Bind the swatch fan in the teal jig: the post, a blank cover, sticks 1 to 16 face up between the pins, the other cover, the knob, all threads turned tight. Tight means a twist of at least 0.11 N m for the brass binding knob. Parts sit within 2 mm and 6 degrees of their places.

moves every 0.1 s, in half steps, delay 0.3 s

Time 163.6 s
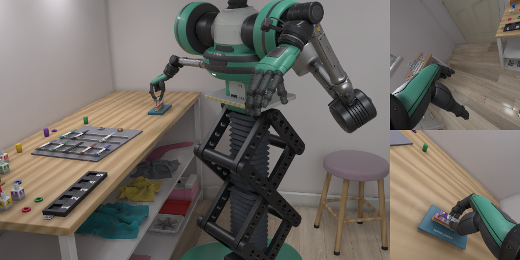C518 R446625774497600501404496527009t515535624i524558626m506559625r489542556l478541551e522570703 L538561479499600501579500561096t515512623i521394624m504394625r487393622l472396602e603578518

hold
R500504500
R500512500
R500518500
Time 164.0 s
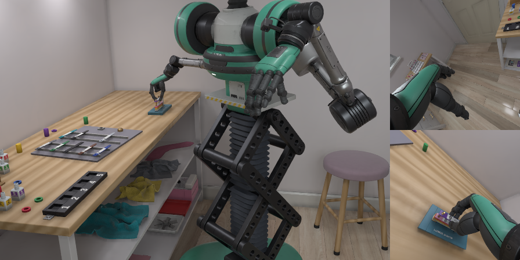C518 R446626774497600501404496527009t515535624i524558626m507559625r490543556l478541551e522571703 L538561479499600501579500561096t515512623i521394624m504394625r487393622l472396602e603578518

R500522500
R498520500
R500516500t502514496i499492497m499495498
Rt501505499i500497499m500498499
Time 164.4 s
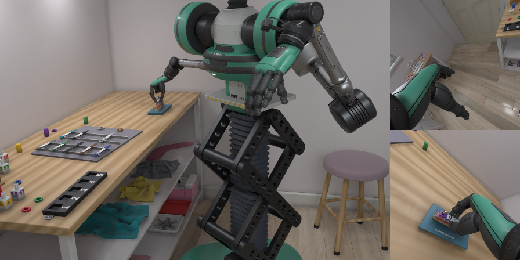C518 R447628774497600501404496527009t515535624i524558626m507559625r490543556l478541551e521571703 L538561479499600501579500561096t515512623i521394624m504394625r487393622l472396602e603578518

R500502500500498500500t500499500i500501500m500501500
Rt500499500i500502500m500501500
Rt500499500i499502500m500502500
Rt500498500i500502500m500503500
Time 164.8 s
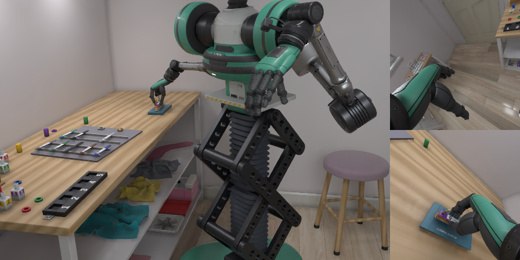C518 R446631774496600501404496527010t515534625i524558626m506559625r490543556l478541551e520572703 L538561479499600501579500561096t515512623i521394624m504394625r487393622l472396602e603578518

Rt500496500i500505500m500505500r500499501l500499501
Rm500503500r500499502l501498503
Rr500498506l501498505
R500482500r500499504
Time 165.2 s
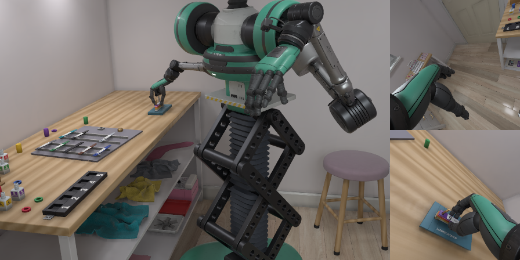C518 R446631774496600501403496526014t515532625i523561626m507561625r490543556l478541551e520572703 L538561479499600501579500561096t515512623i521394624m504394625r487393622l472396602e603578518

R500460500t500500499r500499507
R495444490l500501503
R490440477l500500504
R480450450r500500502l500500503
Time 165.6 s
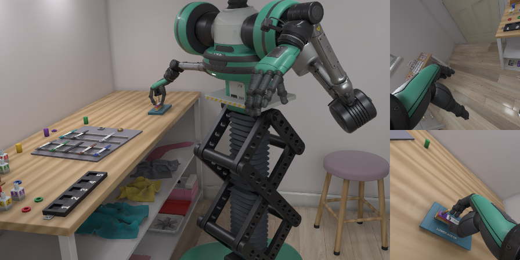C518 R446630774496600501403496526021t515528625i524565626m507565625r490541561l479539555e520572703 L538561479499600501579500561096t515512623i521394624m504394625r487393622l472396602e603578518

R467468425
R460484409
R458494403
R455500401498502500500
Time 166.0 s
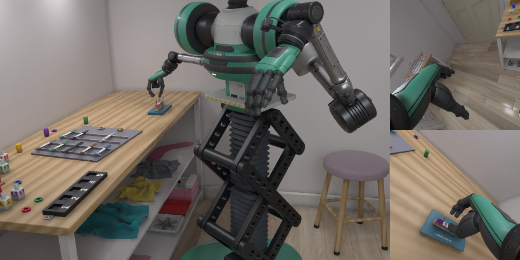C518 R444619769497600502403496526021t515529624i524565626m507565625r490541566l478539559e526569702 L538561479499600501579500561096t515512623i521394624m504394625r487393622l472396602e603578518

R455500401
R457500401
R457500399500502500500
R459500399
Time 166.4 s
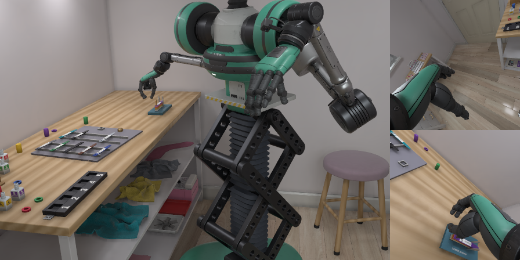C518 R435617748497600502404496527021t515529624i524565626m507565625r490540566l478539559e531572697 L538561479499600501579500561096t515512623i521394624m504394625r487393622l472396602e603578518

R459500401
R459500401498502500500
R459500401
R459498399
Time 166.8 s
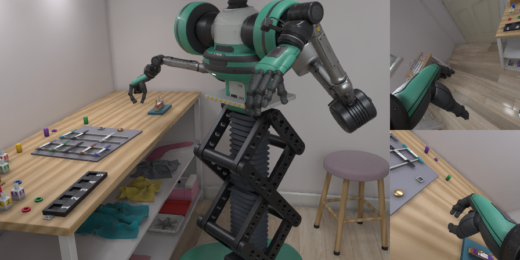C518 R426617727497600502404496528021t515529624i524565626m507565625r490540566l478539559e530577693 L538561479499600501579500561096t515512623i521394624m504394625r487393622l472396602e603578518

R461498399500502500500e469518495
R461498399e467506511
R463500399e458510508
R465502399500502500500e451524492
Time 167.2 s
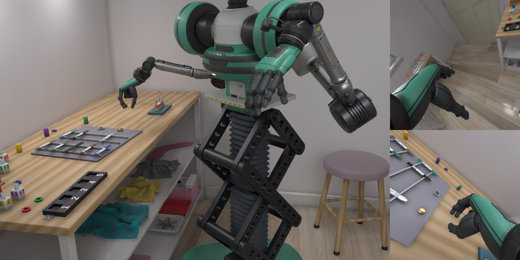C518 R418617705497600501404496529021t515529624i524565626m507565625r490540566l478539559e526583689 L538561479499600501579500561096t515512623i521394624m504394625r487393622l472396602e603578518

R465500399
R469498396
R471498394498502500500
R479500395
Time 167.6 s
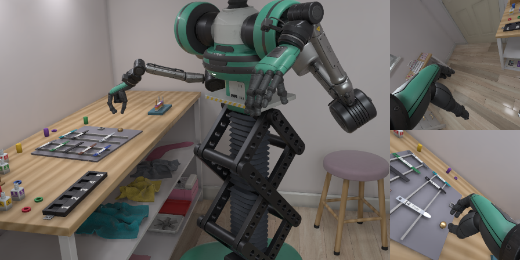C518 R410617684497600502405496531021t515529624i524565626m507565625r490540566l478539559e517586690 L538561479499600501579500561096t515512623i521394624m504394625r487393622l472396602e603578518

R487502395
R493506394
R497512394500502500500e458518459
R501522394e464518457
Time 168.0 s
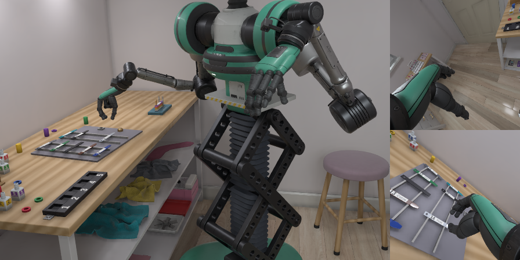C518 R404617661496600501405496532021t515529624i524565626m507565625r490540566l478539559e505593683 L538561479499600501579500561096t515512623i521394624m504394625r487393622l472396602e603578518

R501530398
R500534406
R501534414
R501532438
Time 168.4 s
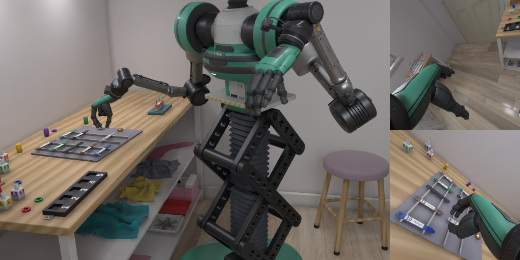C518 R403619639496600502406496533021t515529624i524565626m507565625r490540566l478539559e497597675 L538561479499600501579500561096t515512623i521394624m504394625r487393622l472396602e603578518

R501528464
R501522484
R500512496
R500506500
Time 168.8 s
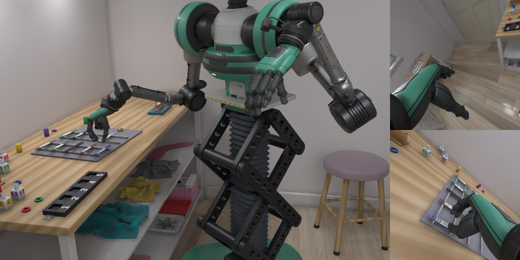C518 R403627621496600502406496533021t515529624i524565626m507565625r490540566l478539559e493600665 L538561478499600501579500561096t515512623i521394624m504394625r487393622l472396602e603578518

hold
hold
R500510502500502500500
R502522502500504500500
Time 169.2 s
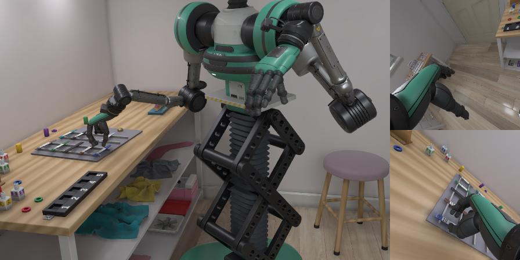C518 R403630619496600501406496533021t515529624i524565626m507565625r490540566l478539559e493600663 L538561479499600501579500561096t515512623i521394624m504394625r487393622l472396602e603578518

R502530502
R500530500
R500522500
R500512500
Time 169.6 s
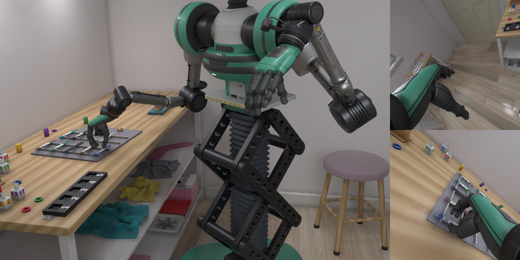C518 R403632619497600502406496535021t515529624i524565626m507565625r490540566l478539559e494600663 L538561479499600501579500561096t515512623i521394624m504394625r487393622l472396602e603578518

R500504502
Rt500502500i500496499m500497500
R500500500t500504500i500493499m500495500
Ri500494500m500495500
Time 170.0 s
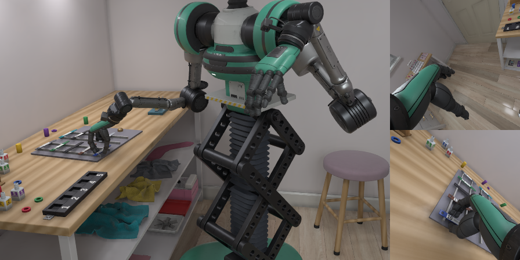C518 R403637619497600501406496535021t515529624i524565626m507565625r490540566l478539559e495600663 L538561479499600501579500561096t515512623i521394624m504394625r487393622l472396602e603578518

Rt500503500i500496500m500495500
Rt500503500i500496500m500495500
Rt500499500i500495500m500499500
Rt501503499i499499499m500498499
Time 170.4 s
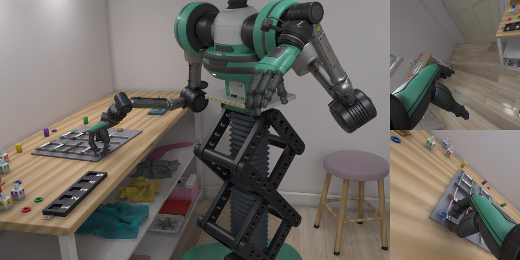C518 R403637619496600502406496535013t515532624i524559625m507560625r490540566l478539559e495600663 L538561479499600501579500561096t515512623i521394624m504394625r487393622l472396602e603578518

R500498500t501510497i499497498m499496497r500500498l501500499
R500488500t502517495i498495498m499493497r500500497l501500497
R500474502t502518495i499493498m499493497e493498507
R499452514t501516495i499492497r500500497e489496513
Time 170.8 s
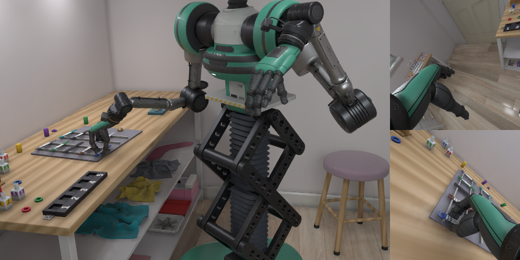C518 R403637619496600502406496535012t515530624i524556626m507558626r490540566l478539559e495600663 L538561479499600501579500561096t515512623i521394624m504394625r487393622l472396602e603578518

R498436528i499491496m500492496r500500497l501501498
R499432554l501501498
R501438580r500500497l500501498
R500448596500498500500
